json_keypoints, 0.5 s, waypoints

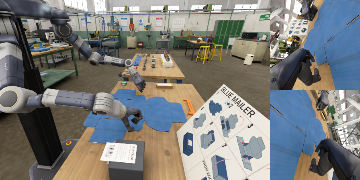R 623 -205 829, 41 -4 -91, 31 95 10, 13, tips 17 27 107, 17 67 108, 6 43 74, -10 40 67, -21 39 59. L 622 209 828, 41 3 -91, -31 94 -11, 13, tips 18 -27 107, 17 -67 108, 6 -43 75, -10 -40 66, -22 -39 60. Base. Camera 681 -725 1262, -11 91 -41, 99 11 0
{"right": {"points": [573.7, -200.8, 938.5, 617.9, -220.8, 827.6, 628.2, -189.4, 831.0], "thumb": [16.9, 26.8, 106.8], "index": [17.3, 66.6, 107.6], "middle": [6.2, 43.5, 74.5], "ring": [-9.6, 40.0, 66.5], "little": [-21.1, 39.1, 59.5]}, "left": {"points": [572.3, 205.5, 937.4, 616.4, 225.1, 826.3, 626.7, 193.7, 829.8], "thumb": [17.5, -27.0, 106.5], "index": [17.4, -67.2, 107.6], "middle": [6.1, -43.4, 74.7], "ring": [-9.7, -40.1, 66.3], "little": [-21.5, -39.0, 60.1]}, "base": [0.0, 0.0, 0.000]}

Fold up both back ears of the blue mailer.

{"right": {"points": [572.5, -194.5, 904.3, 617.0, -215.0, 793.5, 627.8, -183.3, 797.1], "thumb": [16.8, 26.2, 106.6], "index": [17.2, 66.7, 107.7], "middle": [6.2, 43.7, 74.2], "ring": [-9.7, 39.8, 66.3], "little": [-21.4, 39.1, 59.5]}, "left": {"points": [571.2, 199.2, 905.5, 614.9, 219.0, 794.2, 625.6, 187.4, 797.9], "thumb": [17.5, -26.9, 106.1], "index": [16.9, -66.6, 107.6], "middle": [6.1, -43.7, 74.7], "ring": [-9.8, -40.0, 65.8], "little": [-20.9, -38.8, 59.8]}, "base": [0.8, 0.4, 0.000]}
